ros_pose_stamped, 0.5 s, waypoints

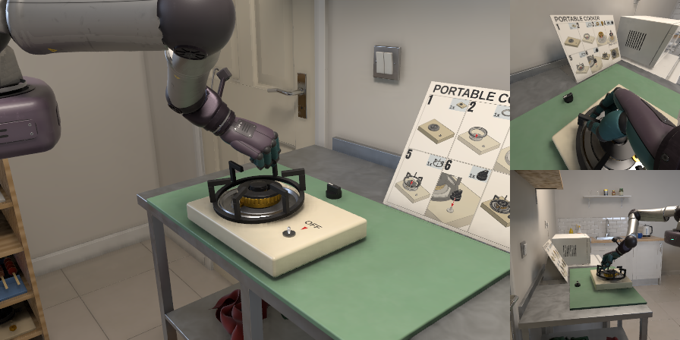R 562 37 991, 43 30 -85, 58 -81 0, 0, tips 17 38 124, 17 55 125, 6 45 63, -10 43 56, -22 42 51. Base. Camera 81 -839 1337, 43 84 -34, 88 -47 -5
pose: {position: {x: 0.5623, y: 0.0366, z: 0.9911}, orientation: {x: -0.915, y: -0.296, z: -0.260, w: 0.082}}
gripper: {position: 0.0000}
thumb: {thumb_x: 0.0169, thumb_y: 0.0381, thumb_z: 0.1235}
index: {index_x: 0.0166, index_y: 0.0548, index_z: 0.1254}
middle: {middle_x: 0.0062, middle_y: 0.0449, middle_z: 0.0628}
ring: {ring_x: -0.0098, ring_y: 0.0429, ring_z: 0.0557}
little: {little_x: -0.0221, little_y: 0.0423, little_z: 0.0511}
base: {forward: 0.0000, left: 0.0000, turn_left: 0.000}

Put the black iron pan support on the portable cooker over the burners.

pose: {position: {x: 0.5689, y: 0.0400, z: 0.9718}, orientation: {x: -0.921, y: -0.293, z: -0.246, w: 0.077}}
thumb: {thumb_x: 0.0212, thumb_y: 0.0631, thumb_z: 0.1126}
index: {index_x: 0.0220, index_y: 0.0278, index_z: 0.1116}
middle: {middle_x: 0.0062, middle_y: 0.0448, middle_z: 0.0627}
ring: {ring_x: -0.0099, ring_y: 0.0431, ring_z: 0.0554}
little: {little_x: -0.0218, little_y: 0.0423, little_z: 0.0511}
base: {forward: -0.0002, left: 0.0002, turn_left: 0.000}
